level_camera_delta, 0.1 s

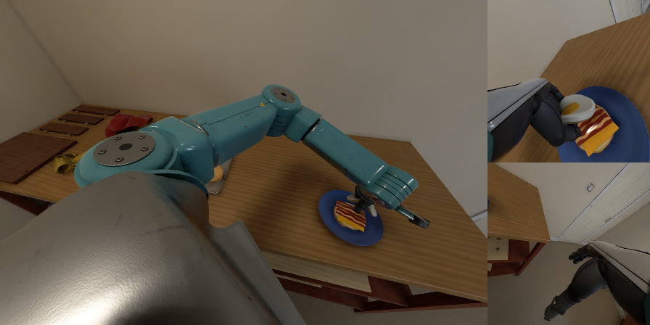R 506 278 -229, 0 100 0, 86 0 52, 96, tips 15 -12 123, 21 106 124, 4 106 125. L 362 465 270, 0 100 0, -58 0 -82, 9, tips 17 -30 106, 17 -65 108, 6 -43 72. Base. Head 59 46. Camera 539, 0 72 70, 100 0 0

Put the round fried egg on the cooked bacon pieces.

R500500500 L500521500500500500499t500500500i500501499m500500500 B500500500 E499500
